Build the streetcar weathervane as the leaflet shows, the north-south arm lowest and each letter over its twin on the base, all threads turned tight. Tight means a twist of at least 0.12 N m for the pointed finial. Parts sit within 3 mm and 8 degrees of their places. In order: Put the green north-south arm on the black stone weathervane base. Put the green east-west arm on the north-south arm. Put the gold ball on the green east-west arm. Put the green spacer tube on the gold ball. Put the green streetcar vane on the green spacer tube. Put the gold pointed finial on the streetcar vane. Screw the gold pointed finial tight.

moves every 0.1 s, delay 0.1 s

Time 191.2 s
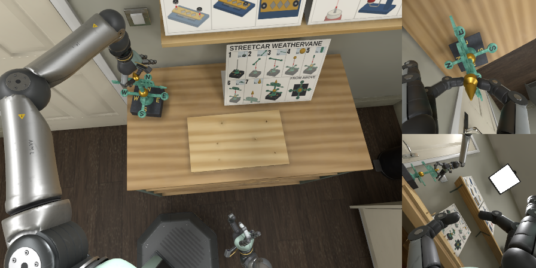C573 R529751241471438573545424453032t500474629i523602629m500524631r477603629e541709162 L432714375499600499440499420019t500522629i523406636m500485630r477406636e399620313

L501499495501553500500
L501499495501551500500i500504503r500504502
L501499495501552500500i500505503r500505503
L500499495501553500500
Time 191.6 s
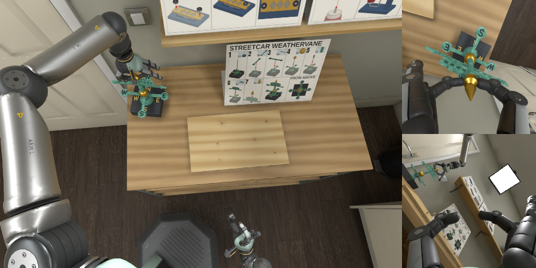C573 R529751241471438572545424453032t500474629i523602629m500524631r477603629e541709162 L432714375499600500401499486018t500521629i523412640m500485631r477413641e399617313

L500499495501552500500i500501500m500514492r500505503e498504500
L499499495501552500500i500501500r500503501
L499499495501552500500i500502501m500514492e498504500
L498499495502552500500
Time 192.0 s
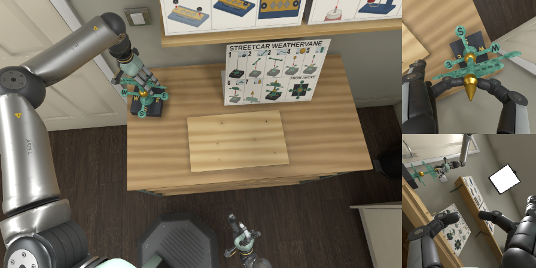C573 R529751241471438573545424453032t500474629i523602629m500524631r477603629e541709162 L432714375500600501420499560018t500522629i523416642m500485631r477418644e398617312

L498499496501552500500i500504502r500503501
L498499496501552500500e503501501
L498499497501552500500e500502500
L497499497501552500500
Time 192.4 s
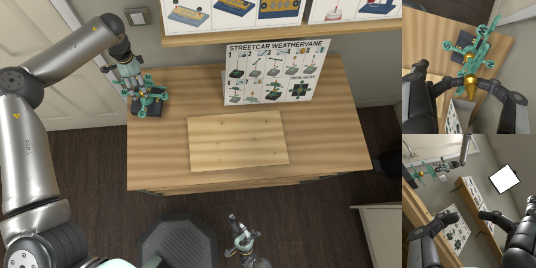C573 R529751241471438572545424453032t500474629i523602629m500524631r477603629e541709162 L432714374500600501486499599018t500522629i523419644m500486630r477420644e397617312

L497499497501552500500i500502500r500502501
L498499498502551500500e501504501
L498499499502552500500
L498499499501551499500e502503501
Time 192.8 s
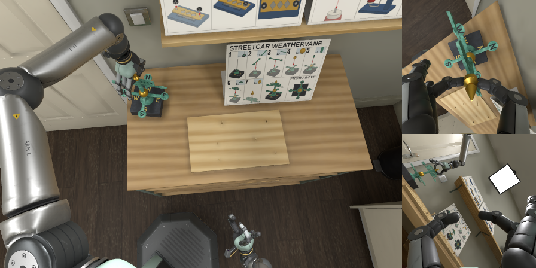C573 R529751241471438572545424453032t500474629i523602629m500524631r477603629e541709162 L432714374501600500560499580018t500522629i523422645m500486630r477422645e396617312

L498499499501552500500
L499499500501553500500
L499499500501552500500e506501502
L500499500501552499500
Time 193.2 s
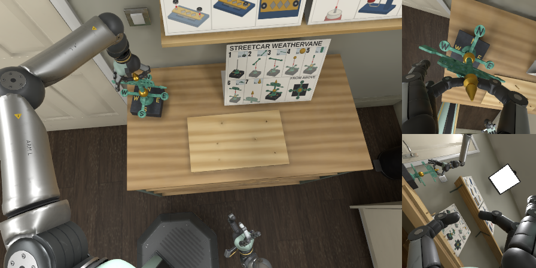C573 R529751241471438572545424453032t500474629i523602629m500524631r477603629e541709162 L431714375501600499599500514018t500522629i523422644m500486630r477422645e397617312

L500499499501552499500
L501499499501548500500
L501499499501531500500
hold
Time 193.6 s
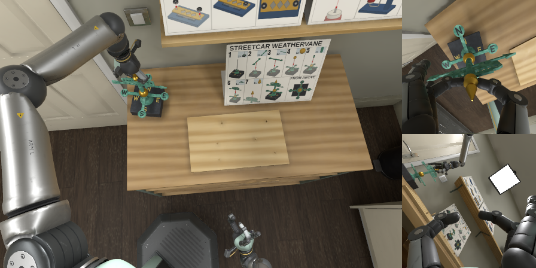C573 R529751241471438572545424453032t500474629i523602629m500524631r477603629e541709162 L431714375500600499587499450018t500522629i523422644m500486630r477422645e399616312

hold
hold
Lt500496498m500507497
L501499498500499500500t500499500m500501500
Lt500501500m500499500
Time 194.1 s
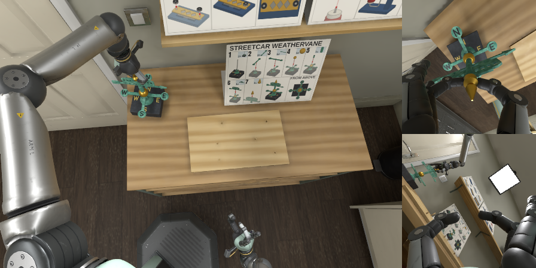C573 R529751241471438572545424453032t500474629i523602629m500524631r477603629e541709162 L431714375500600499582499442019t500522629i523422644m500486630r477422645e399616312

L500499498500500500500t500501500
L500499498500499500500t500502500
L500499498500494500500i500498499m500499500r500498499
L500499498500476500500t500506500i500497499m500495500r500497499
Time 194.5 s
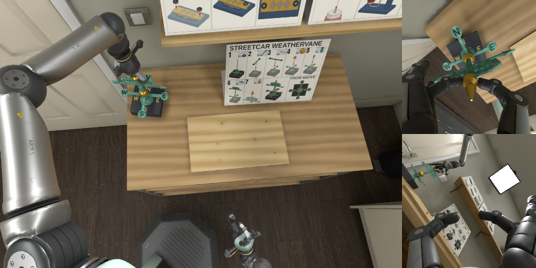C573 R529751241471438572545424453032t500474629i523602629m500524631r477603629e541709162 L431714375501600499583499444022t500523629i523422644m500483631r477422645e399616312

L500499497500459500500t500505500i500487493m500492500r500487493
L499499497499451500500t500503500i500484491m500491500r500486492
L499498497499450500500t500499500i500484490m500496500r500486492
L499498497499449501500i500487491m500499500r500487491
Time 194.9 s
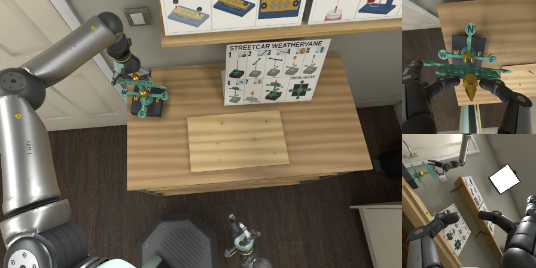C573 R529751241471438572545424453032t500474629i523602629m500524631r477603629e541709162 L431714375501600499600499492033t500527629i523412639m500477631r477413640e397618312

L501498498499449500500i500492493r500490492
L501498498499448500500i500495496m500501500e502504501
L501499497499448500500m500501500
L501498497499449500500i500498498r500498498
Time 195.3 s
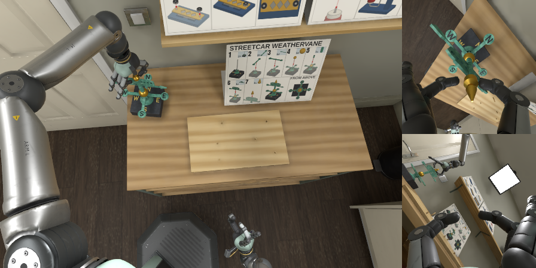C573 R529751241471438573544424453032t500474629i523602629m500524631r477603629e541709162 L431714374501600500570499571032t500526629i523399630m500476631r477403634e396621312

L500499498499450500500
L501498499499449500500
L501499498499449501500e503500501
L502499498499450500500
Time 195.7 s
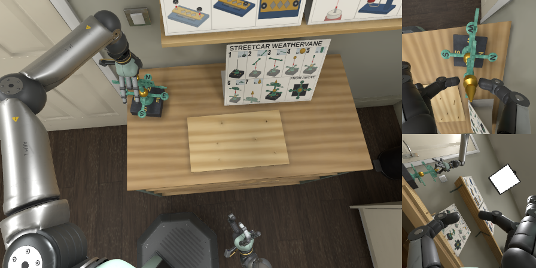C573 R529751241471438572545424453032t500474629i523602629m500524631r477603629e540709163 L431714374501600500501500600032t500526629i523398629m500476631r477404635e395623312

L502498498499450500500e505500502
L500499498499449500500e505497501
L501499500499449500500
L500498499499449500500
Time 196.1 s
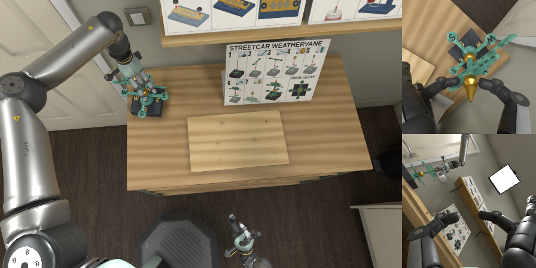C573 R529751241471438572544424453032t500474629i523602629m500524631r477603629e541709163 L432714374500600501439499579032t500526629i523398629m500476631r477404635e395622312

L501498499499450500500e507500502
L501499499499449500500
L501498499499452500500e505500502
L500499499500470500500
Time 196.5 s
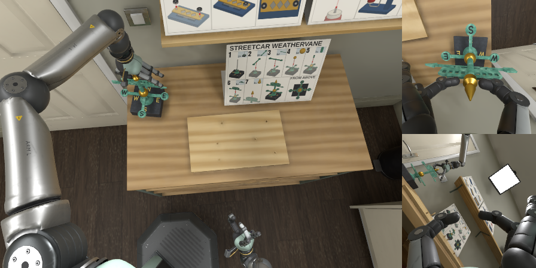C573 R529751241471438572544424453032t500474629i523602629m500524631r477603629e540709163 L432714375499600500401499515032t500526629i523398629m500476631r477404635e397623312

L500498499
L499499498500499500500
hold
hold
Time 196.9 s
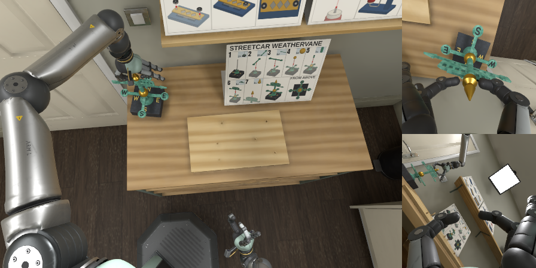C573 R529751241471438572545424453032t500474629i523602629m500524631r477603629e540709163 L432714375499600500401499488032t500526629i523398629m500476631r477404635e397623312

L501498498
L502497499
hold
hold
hold
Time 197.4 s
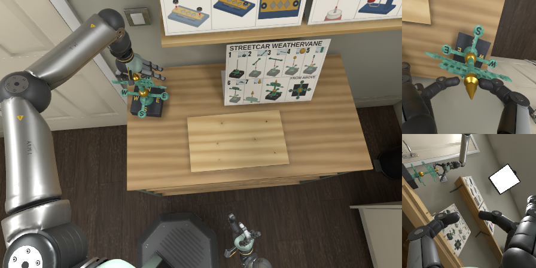C573 R529751241471438572545424453032t500474629i523602629m500524631r477603629e540709163 L433714375499600500401499488032t500526629i523398629m500476631r477404635e397623313

Lt500497500m500504500r500493494
L500499498500501500500t500495500m500505500
Lm500505500
L500499498500499500500t500501500m500505500
Lm500505500
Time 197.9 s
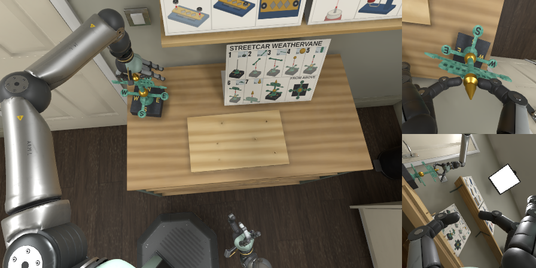C573 R529751241471438572545424453032t500474629i523602629m500524631r477603629e540709163 L432714375499600500401499489024t500523629i523398629m500481631r477400631e397623313

L501498498500501500500m500505500
L501498498500504500500m500502500
L500499498501508500500t500495498i500501501m500505497r500499499
L499499498501523500500t500491496i500503503m500510494r500502502
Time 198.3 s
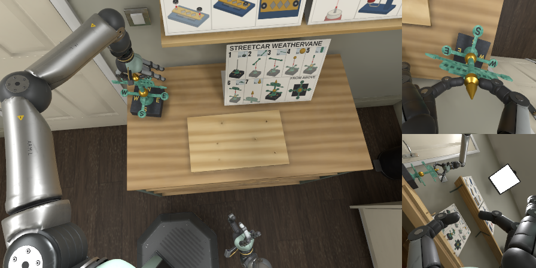C573 R529751241471438573545424453032t500474629i523602629m500524631r477603629e540709163 L433714375499600500400499491023t500525629i523398629m500485631r477399631e398623313

L499499497501538500500t500488495i500506505m500515491r500505504
L500498497501546500500i500506505r500507506
L500498497501547500500t500490496i500506505m500516492r500508506e502493500
L500498497501548500500i500506505r500507505
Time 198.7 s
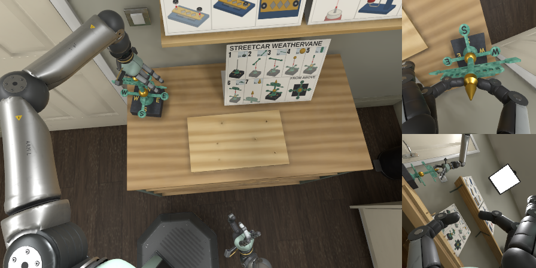C573 R529751241471438572545424453032t500474629i523602629m500524631r477603629e540709163 L433714375500600500412500547019t500522628i523403633m500485630r477405636e397622312

L499498497501548500500i500507505r500506504
L499499497501547500500i500507504r500505503
L499499498501545500500t500490495i500507504r500504503
L499499498502539500500i500507504r500504502
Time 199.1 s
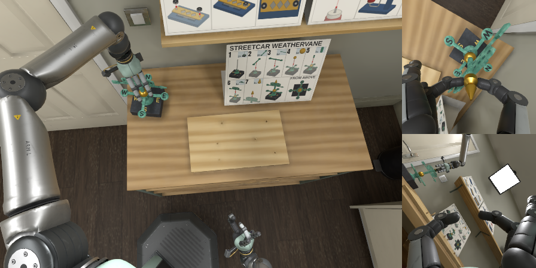C573 R529751241471438572545424453032t500474629i523602629m500524631r477603629e541709162 L432714374500600500465500594019t500522629i523411639m500486630r477412640e396620312

L499499498502532500500i500507504e502494500
L499499498501528500500i500507504r500501500
L499499499501527500500i500507504r500502501
L499499499501528500500r500504502e502503501
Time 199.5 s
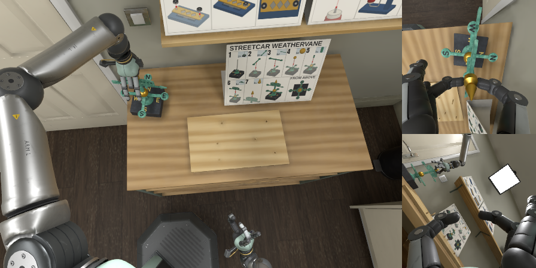C573 R529751241471438572545424453032t500474629i523602629m500524631r477603629e541709162 L432714374501600500512500599019t500522629i523418643m500486630r477415642e397617312

L499499499501528500500
L499499499501527500500
L500499499501527500500r500503501
L500499499501527500500
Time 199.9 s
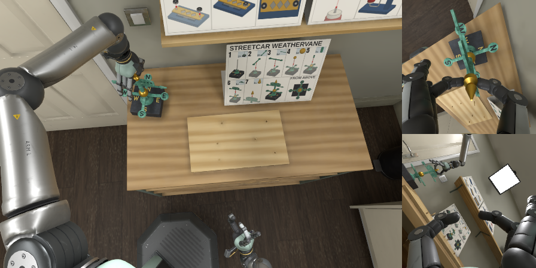C573 R529751241471438572545424453032t500474629i523602629m500524631r477603629e541709162 L432714374501600500551500586019t500522629i523422645m500485630r477419644e397618312

L500499500501528500500e502503501
L500499500501528499500r500502501
L500499500501528499500
L500499500501528500500
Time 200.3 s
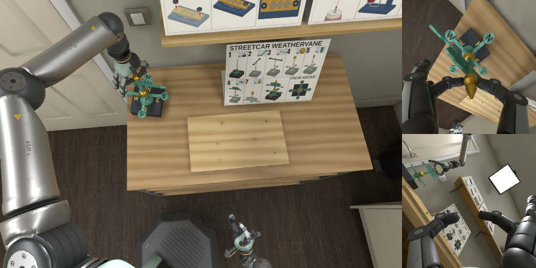C573 R529751241471438572545424453032t500474629i523602629m500524631r477603629e541709162 L431714374501600499579500562019t500522629i523422645m500485630r477421645e397618312

L500499500502528500500e502502501
L501499500501527499500
L501499500501525499500
L500499499500494500500
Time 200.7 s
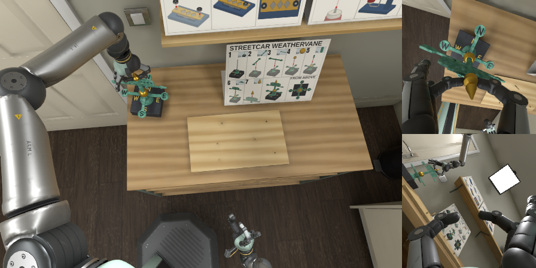C573 R529751241471438572544424453032t500474629i523602629m500524631r477603629e540709163 L431714374500600499597500524019t500522629i523422645m500485630r477422645e398618312

hold
hold
hold
hold
L500499498501515499500
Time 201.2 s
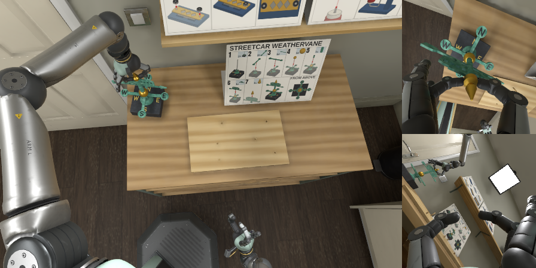C573 R529751241471438572545424453032t500474629i523602629m500524631r477603629e540709163 L431714374500600499596500529019t500522629i523422645m500485630r477423645e398618312

L500499498501528499500t500489494m500517490
L500499499501521500500
L500499500500508500500
hold
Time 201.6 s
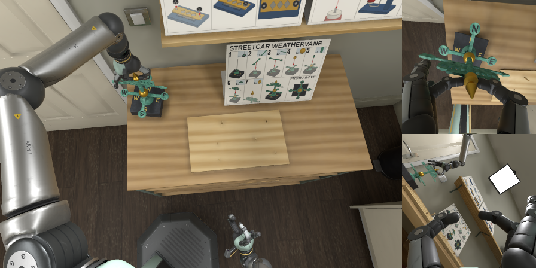C573 R529751241471438572545424453032t500474629i523602629m500524631r477603629e540709163 L431714374500600499600500503019t500522629i523422645m500485630r477423645e397617312

hold
L501499501501507499500
L500499501501512499500
L501499501501509499500
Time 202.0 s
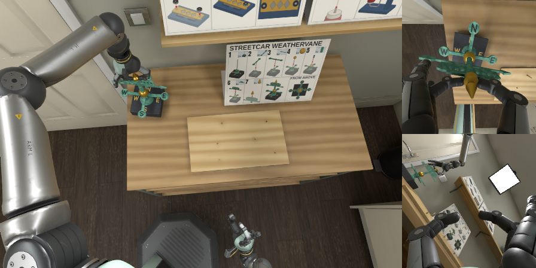C573 R529751241471438572545424453032t500474629i523602629m500524631r477603629e540709163 L431714374500600499600500500019t500522629i523422645m500485630r477423645e398617312

hold
hold
L501499501t500491496m500513493e502504501
Lt500497499m500505498
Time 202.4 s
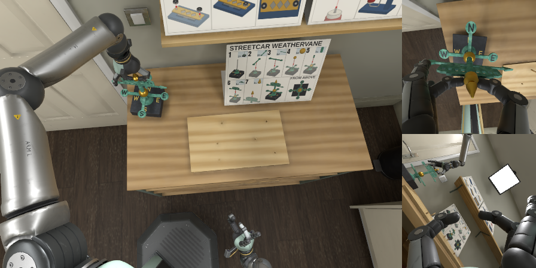C573 R529751241471438572545424453032t500474629i523602629m500524631r477603629e540709163 L431714374500600499600500490019t500522629i523422645m500485630r477423645e398617312

Lt500501500m500500501
L501498502m500499500
L501494501t500501500
L500489500500500500500t500501499m500499499
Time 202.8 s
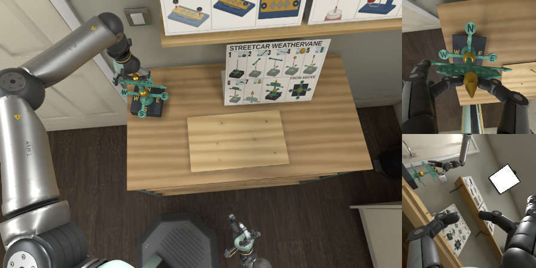C573 R529751241471438572545424453032t500474629i523602629m500524631r477603629e541709162 L431714374501600499599499490021t500523629i523422645m500484631r477423645e397618312

L500482498t500503499m500498499
L500476496501500500500t500507500i500492496m500492499r500492496
L500469494505500500500t500509500i500486492m500489500r500486492
L499466491509500500500t500509501i500483489m500488500r500486492
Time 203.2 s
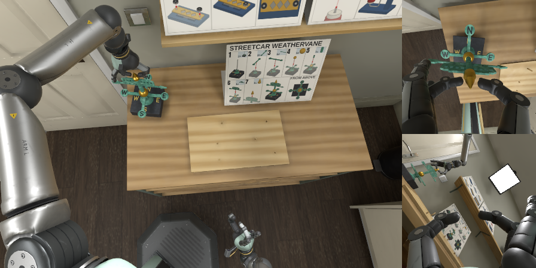C573 R529751241471438573545424453032t500474629i523602629m500524631r477603629e541709162 L431707375501600500599499489026t500525629i523421645m500481630r477422645e396615311

L499472485515500499500i500484489r500487491
L499482478520499499500t500502500i500488491m500495500r500488492
L499488475522499499500i500492494r500490493
L499493473521500499500i500495496r500493494
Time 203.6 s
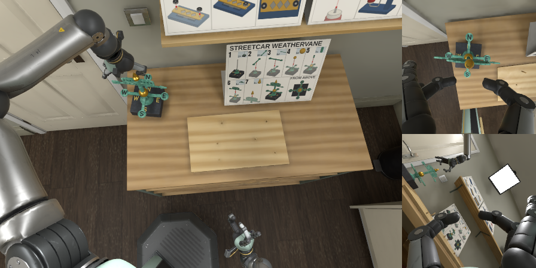C573 R529751241471438572545424453032t500474629i523602629m500524631r477603629e541709162 L431696370501598522599501490045t500533629i523402633m500470630r477405635e377616303

L500496474518500499500r500497497
L501498480512500499500
L501500486508500499500r500496496
Lr500496496
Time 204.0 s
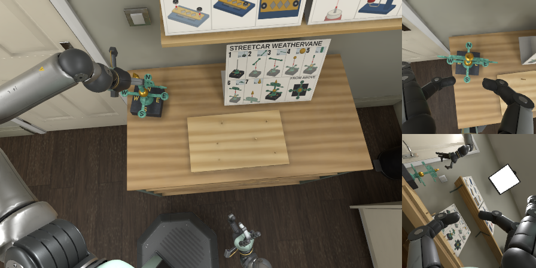C573 R529751241471438572545424453032t500474629i523602629m500524631r477603629e541709162 L430694361503588547599502490046t500533629i523397629m500469630r477401633e363626293

hold
hold
hold
hold
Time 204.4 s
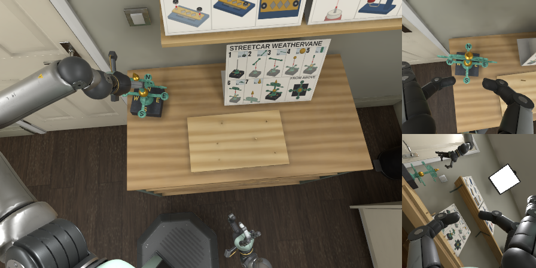C573 R529751241471438572545424453032t500474629i523602629m500524631r477603629e541709163 L430694359503587549599502490046t500533629i523397629m500469630r477401633e362628292

Lr500496496
hold
hold
hold
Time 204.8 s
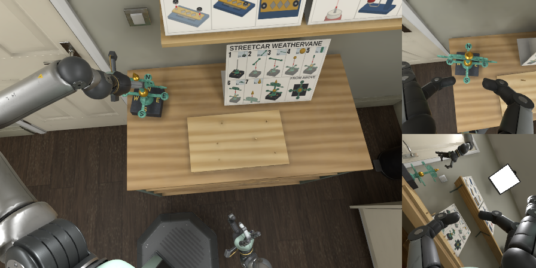C573 R529751241471438572545424453032t500474629i523602629m500524631r477603629e541709162 L430694359503587549599502490046t500533629i523397629m500469630r477402633e362628292

Lr500496496
hold
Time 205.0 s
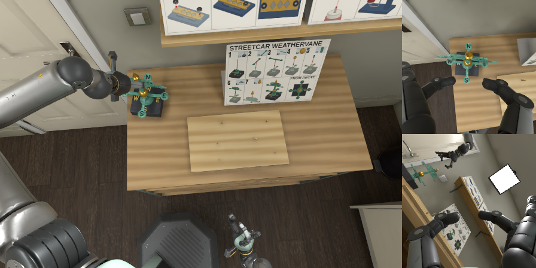C573 R529751241471438572545424453032t500474629i523602629m500524631r477603629e541709162 L430694359503587549599502490046t500533629i523397629m500469630r477402633e362628292

hold
hold
Lr500496496
hold
hold
Lr500494494
hold
hold
Lr500496496
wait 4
Lr500496496
hold
hold
hold
Lr500496496
hold
hold
hold
Lr500496496
Lr500494494
done
